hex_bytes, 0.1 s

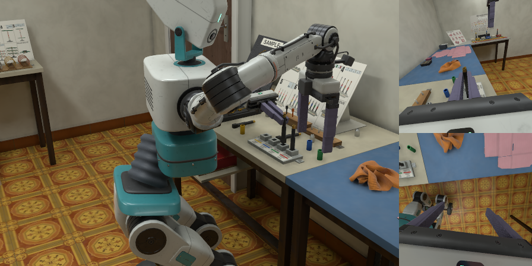R 288 475 1092, 0 100 0, 25 0 -97, 128. L 286 594 1525, 47 25 -85, -88 0 -48, 12. Base. Camera 718, -1 39 92, 100 2 0

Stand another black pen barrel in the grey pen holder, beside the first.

8008008008008008000007DB809802800800800FFF800800800
